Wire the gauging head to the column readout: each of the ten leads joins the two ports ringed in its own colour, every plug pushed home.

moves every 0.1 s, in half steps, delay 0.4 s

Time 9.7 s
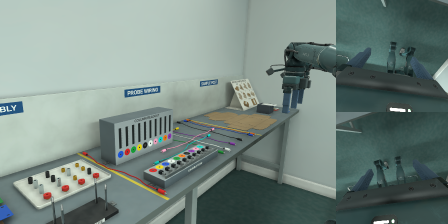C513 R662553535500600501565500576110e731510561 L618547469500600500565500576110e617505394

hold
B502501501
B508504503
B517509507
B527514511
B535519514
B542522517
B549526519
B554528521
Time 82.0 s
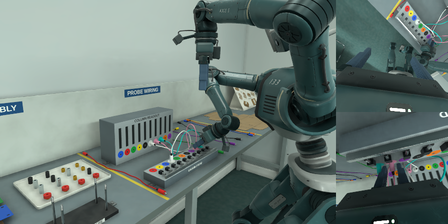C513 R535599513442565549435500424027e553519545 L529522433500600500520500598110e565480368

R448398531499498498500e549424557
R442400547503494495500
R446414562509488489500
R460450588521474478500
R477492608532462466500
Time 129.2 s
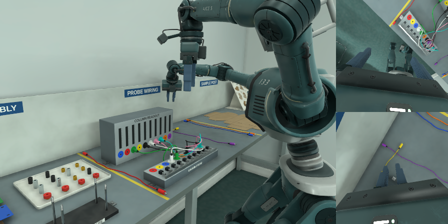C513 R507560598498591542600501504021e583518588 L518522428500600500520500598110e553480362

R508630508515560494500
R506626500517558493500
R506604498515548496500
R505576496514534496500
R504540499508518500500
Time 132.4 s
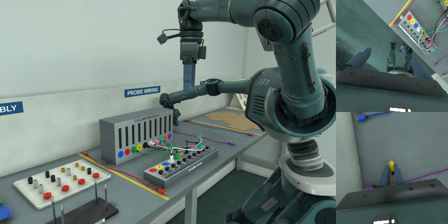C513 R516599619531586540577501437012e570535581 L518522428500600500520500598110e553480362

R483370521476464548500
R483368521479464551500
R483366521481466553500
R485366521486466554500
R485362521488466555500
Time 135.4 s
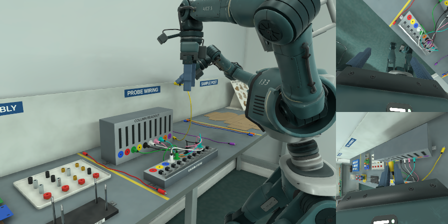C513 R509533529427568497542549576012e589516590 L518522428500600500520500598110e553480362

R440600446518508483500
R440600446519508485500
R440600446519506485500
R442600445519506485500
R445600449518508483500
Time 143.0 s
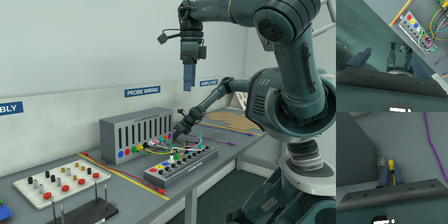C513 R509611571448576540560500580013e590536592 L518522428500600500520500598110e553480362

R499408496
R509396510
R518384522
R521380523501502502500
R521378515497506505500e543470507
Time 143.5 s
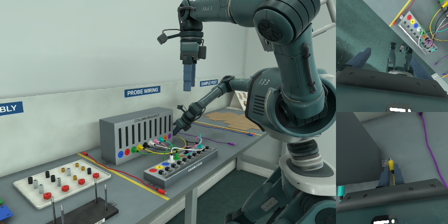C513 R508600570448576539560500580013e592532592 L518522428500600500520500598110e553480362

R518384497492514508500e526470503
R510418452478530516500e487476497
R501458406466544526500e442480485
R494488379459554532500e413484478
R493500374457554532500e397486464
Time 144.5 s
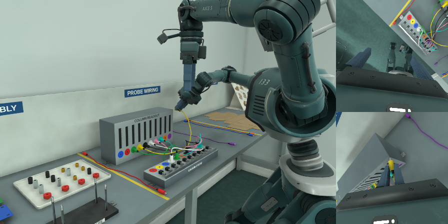C513 R513564544444574537582546534013e582520588 L518522428500600500520500598110e553480362

R490506372451554532500e409474394
R493504374451554532500e423452386
R493504374450552530500e439440376
R492506372450552530500e450452369
R491506374450552530500e461470372
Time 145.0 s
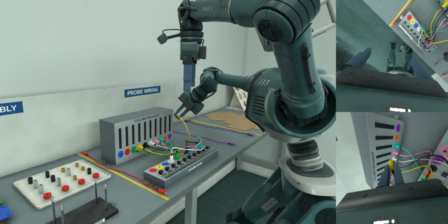C513 R510565510439572535566570472013e554520565 L518522428500600500520500598110e553480362

R492504372448552531500e471480371
R490504372448552531500e479502375
R486512379446550529500e483530393
R477524399444550530500
R459548447446548529500
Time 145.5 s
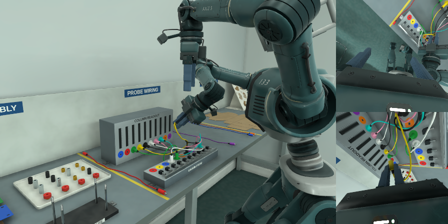C513 R508567477435569532522557421013e542509532 L518522428500600500520500598110e553480362

R443572497451544526500
R442578530462532519500
R452572536473522514500
R473562524484514509500
R489554511
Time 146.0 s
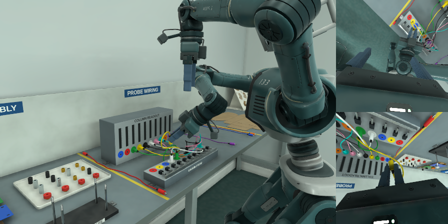C513 R500576458432567530472514405013e538522514 L518522428500600500520500598110e553480362

R497532505
hold
hold
R500500500500500500500
hold
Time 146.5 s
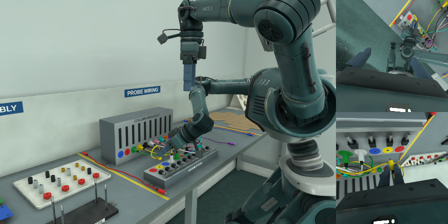C513 R493591463430566529461499408013e538532518 L518522428500600500520500598110e553480362

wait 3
R499520502498500499500
R497538505498502499500
R497542505
R500534500
R502530499
R502538499
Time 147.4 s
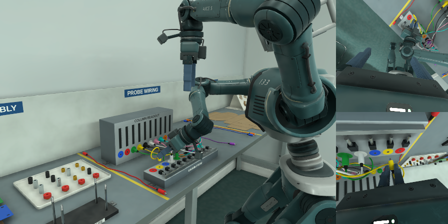C513 R493594463431566528461498408013e538534518 L518522428500600500520500598110e553480362

R502534499
hold
hold
R501514498
R502504499496498493514
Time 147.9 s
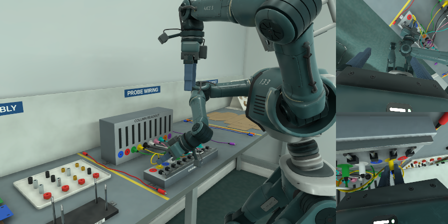C513 R492599464429564530460498408013e538537517 L518522428500600500520500598110e553480362

R501500498
hold
R500496500
R502496499
R517476493
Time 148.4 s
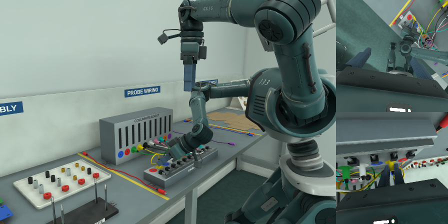C513 R493600464430566529461498408022e538537518 L518522428500600500520500598110e553480362

R532448487500500500494
R534420487
R524406496504498499500e500444506
R513400524511492495500e503430526
R505408555522482488500
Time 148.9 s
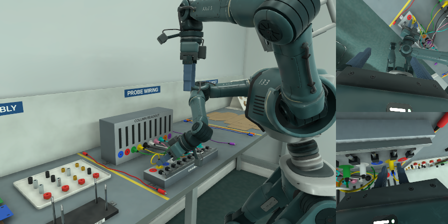C513 R495596463431567528461497408027e538534518 L518522428500600500520500598110e553480362

R502432591534468480500
R502460615543456476500
R504476629548450472500
R504478629548450472500
R506478629548450472500
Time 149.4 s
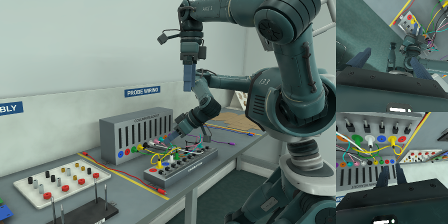C513 R499572469432567528470509405021e540518529 L518522428500600500520500598110e553480362

R504478629548450472500e574456604
R504478628546450471500
R504476629546448471500
R506476629546446471500
R504476629544446471500
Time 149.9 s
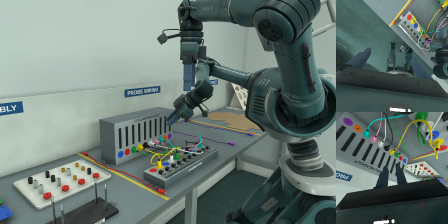C513 R501566502436571529518551416021e554506559 L518522428500600500520500598110e553480362

R504476628544446471500e594498566
R502476630544446471500e591502554
R504476628544444471500e587510547
R504476628542444470500e579520539
R504476628542444470500e570520531
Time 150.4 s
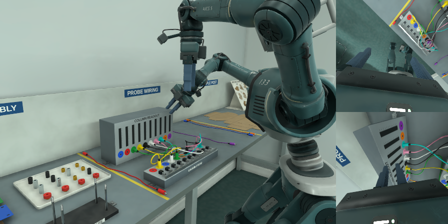C513 R502559536441575530564566460021e578503581 L518522428500600500520500598110e553480362

R502476630542442470500e560520523
R502476630542442470500e547528520
R502476630540442471500e536532517
R504478628540442471500e528522511
R501484626538442471500e518510505
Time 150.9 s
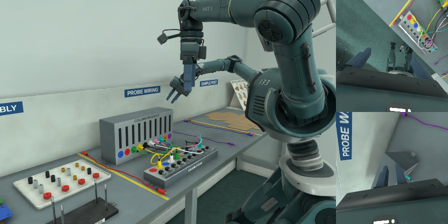C513 R503553569447579532585549521021e598507591 L518522428500600500520500598110e553480362

R494516614532450475500
R483556598524462481500
R475596569516478489500
R472616543
R469626525
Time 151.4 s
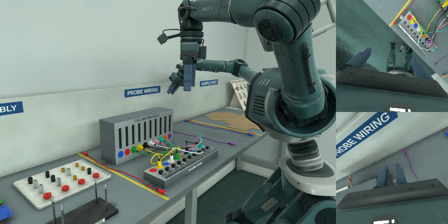C513 R504549603452582532569512572021e604512593 L518522428500600500520500598110e553480362

R468626521500500500500
R468628521
R470624520
R475602515
R482572509
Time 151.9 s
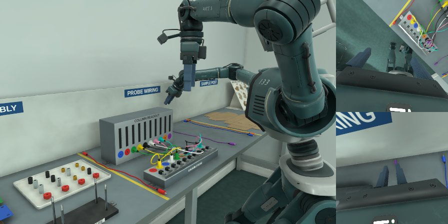C513 R497575618453582533559500581021e596519593 L518522428500600500520500598110e553480362

R490540501
hold
R499502498
hold
hold
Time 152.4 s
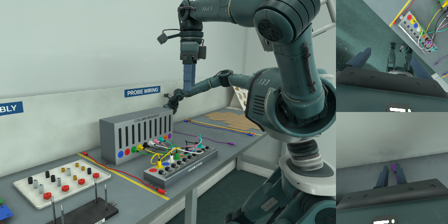C513 R492600623454582533559500581021e585527590 L518522428500600500520500598110e553480362

hold
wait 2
R504522501
R507546502
R505554505e495532497 Le500500500
R503542503
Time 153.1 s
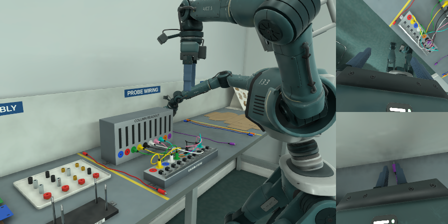C513 R491601622453582533559500581021e585527590 L518522428500600500520500598110e553480362

R502524499
hold
hold
R500500500502500499479
hold
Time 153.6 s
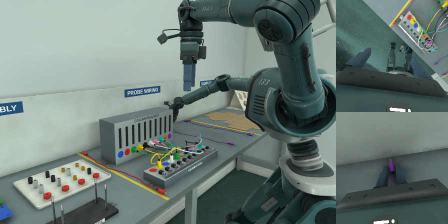C513 R492611623454582533559500581021e584533589 L518522428500600500520500598110e553480362

R500500500500500500500
hold
hold
R500500500
hold
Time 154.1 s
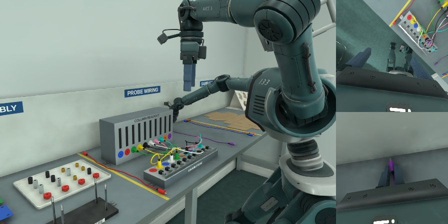C513 R492611623454582534559500581013e583533589 L518522428500600500520500598110e553480362

hold
R503470497
R510438491
R529416476
R547416458
R557418441
R559424426499502498500
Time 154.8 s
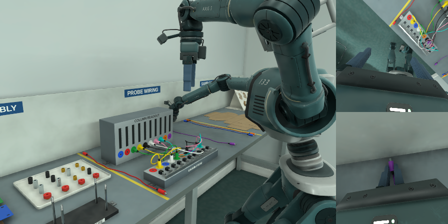C513 R493605622454582534559500581012e586530590 L518522428500600500520500598110e553480362

R554436409
R544448395
R538460388499502498500
R534464383
R532468381498502499500e484482496
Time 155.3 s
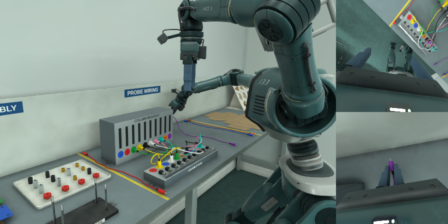C513 R507585606454582534559500580012e605525595 L518522428500600500520500598110e553480362

R531468380498502499500e471474493
R534468381499504498500
R534468381
R532468381
R532468381499502498500
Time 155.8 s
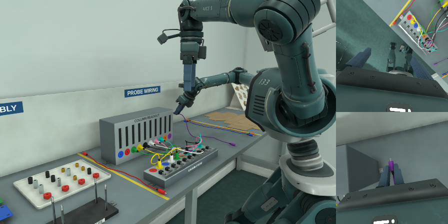C513 R515575576454582535561500579012e605521595 L518522428500600500520500598110e553480362

R528478382e411452456
R520498391499502498500e408458450
R495544435500502500500e423492459
R471588483
R458608520498502499500
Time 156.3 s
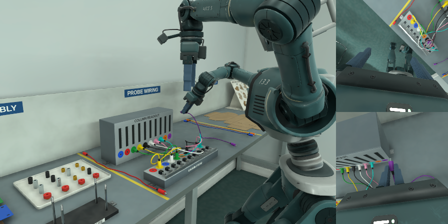C513 R523567545455582536563500578012e587512589 L518522428500600500520500598110e553480362

R458602530
R466586528
R475572521
R484562517
R491554511
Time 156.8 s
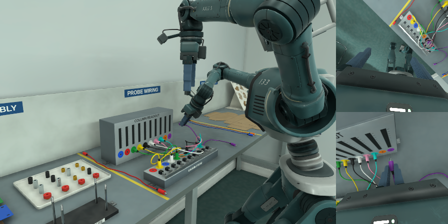C513 R517586540457582537564500577012e574518583 L518522428500600500520500598110e553480362

R495532505
hold
hold
hold
hold
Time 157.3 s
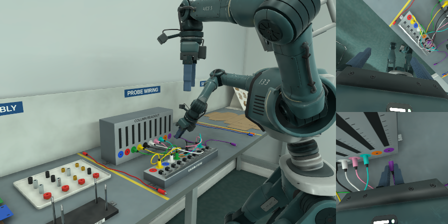C513 R513601544456582536564500577012e572525583 L518522428500600500520500598110e553480362

hold
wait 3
R487500512
R475502521501502502500e500492500
R471502524
R478500518
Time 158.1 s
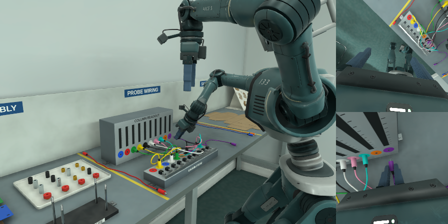C513 R513601544456582536564500577012e572525583 L518522428500600500520500598110e553480362

R481498515
R481498515
R477498521
R473500524
R475500521
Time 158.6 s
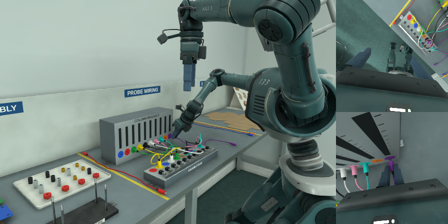C513 R508601548456582537564500577012e572524583 L518522428500600500520500598110e553480362

R480498518
hold
hold
R490498509
R497498503504500507515
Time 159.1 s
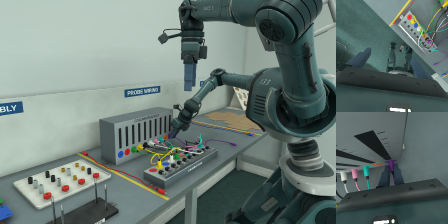C513 R506601549458584535564500577012e572524583 L518522427500600500520500598110e553480362

R498498501504500505500
R502500499
hold
R503498497
R510478491
R520456482
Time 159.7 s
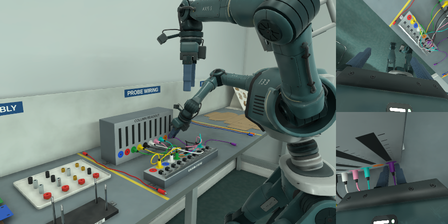C513 R506601550456582537564500577027e572524583 L518522428500600500520500598110e553480362

R526438481
R522428482
R513412488
R505402495
R500396500e521454501
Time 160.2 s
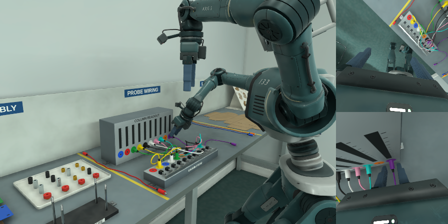C513 R509595547456582537564500577027e574521584 L518522428500600500520500598110e553480362

R500400500e520454499
R500418500e516464498
R500440500
R499470502
hold
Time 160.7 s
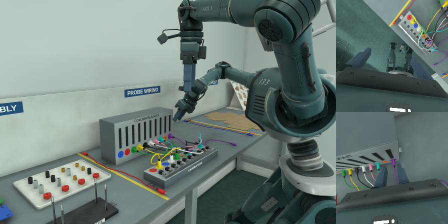C513 R512571545456582537564501577027e580511584 L518522428500600500520500598110e553480362

hold
hold
hold
B499503497
B499508493
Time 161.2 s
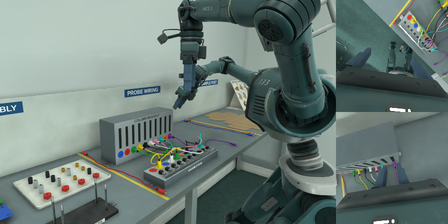C513 R512560545456582537564500577027e581508584 L518522428500600500520500598110e553480362

B499515488
B499521483
B498527478
B497531475
B497534472
B498536471
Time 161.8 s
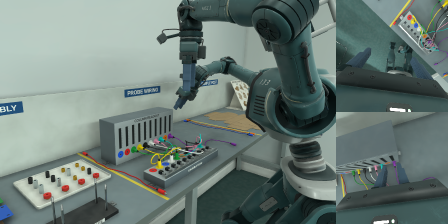C513 R513560544457582538566500575027e585508580 L517522426500600500523500597110e550480359

R500500500 B498537470
B497536470
B497535470
B498533472
B498530476
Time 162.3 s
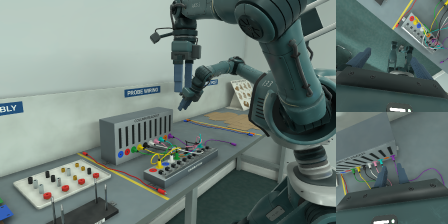C513 R519560536461582542573500568027e594508565 L511522419500600500532500595110e537480349

B498525480
B498519484
B499513489
B500507494
hold
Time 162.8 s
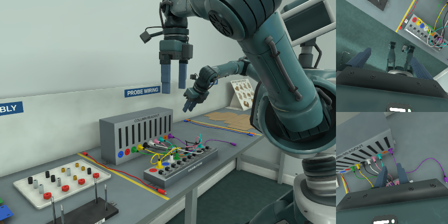C513 R525560528465582545580500561027e602508550 L505522412500600500541500591110e525480340

hold
hold
hold
hold
R516506506488516503494
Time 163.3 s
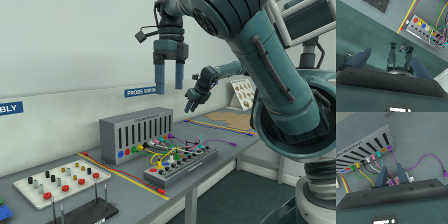C513 R526560526466582546581500558027e603508547 L503522411500600500544500590110e521480339

R532514512475536507500
R548520518463552510500
R558524522458562512500
R562524523457570510500
R562524523460572505500
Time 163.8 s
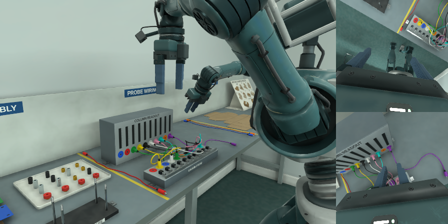C513 R528561527468584544585505552022e606509548 L503522411500600500544500590110e522480339

R560524523461574502500
R562524523463576500500
R562522523467576494500e554520500
R562522521469576492500e551516497
R560522521472576489500
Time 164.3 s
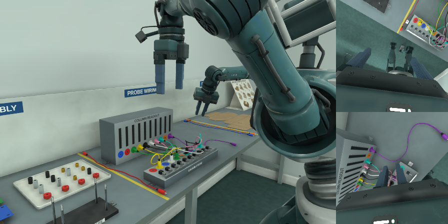C513 R544567533482595526597521491021e622518551 L503522411500600500544500590110e522480339

R562522523473576485500
R563522524476578482500
R562522523480578479500
R562522523482576474500
R562520523484576471500
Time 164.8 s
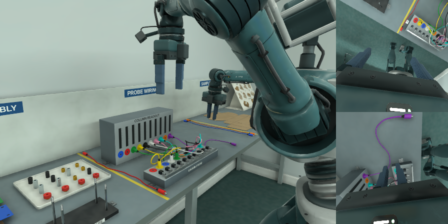C513 R560573538498600504568504427021e636523551 L503522411500600500544500590110e522480339

R560520523487576468500
R560520523489574466500
R558526522491574461500
R553534519495572458500
R541556512496568455500
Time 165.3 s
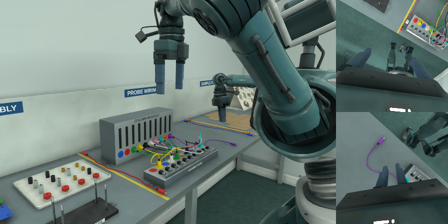C513 R576579544514597482503481402021e644528549 L503522411500600500544500590110e522480339

R526576505498564455500
R513576501500552461500
R506562498502536470500e463496510 Le500500500
R502536499502518485500
hold
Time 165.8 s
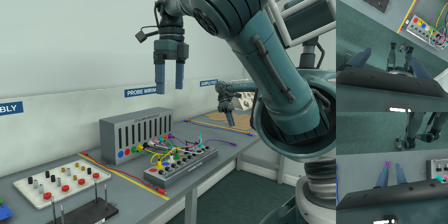C513 R589590549529587461437487423021e643530549 L504522411500600500544500590110e522480339

hold
R498500501501500502500
hold
hold
hold
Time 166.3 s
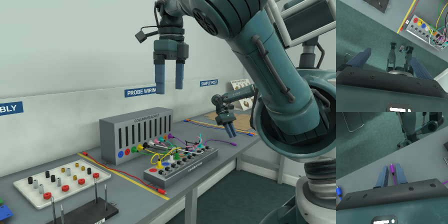C513 R591600548535582454420500440021e638530550 L503522411500600500544500590110e522480339

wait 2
R505524503
R508548506
R507556504
R503546503
R501526502
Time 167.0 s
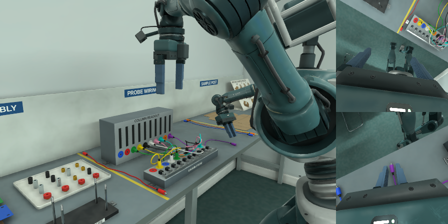C513 R591602549534582454420500440021e638530550 L503522411500600500544500590110e522480339

R500510500
hold
R502500499500500500479
hold
hold
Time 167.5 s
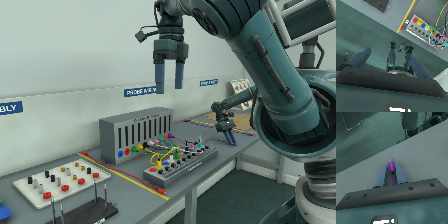C513 R592611550535582454420500440022e634531551 L503522411500600500544500590110e522480339

hold
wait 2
R489470499
R481436499502500501500
R479404499510500506500
R485390500517500510500
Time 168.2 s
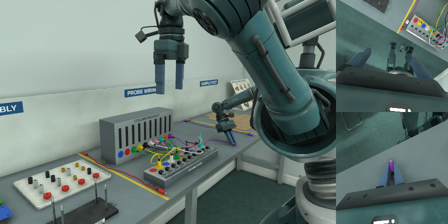C513 R592611550535582454420500440012e635531551 L503522411500600500544500590110e522480339

R479384491526500518500
R463392479533500522500
R436420455540502526500
R414448434546502531500
R400466423548502532500
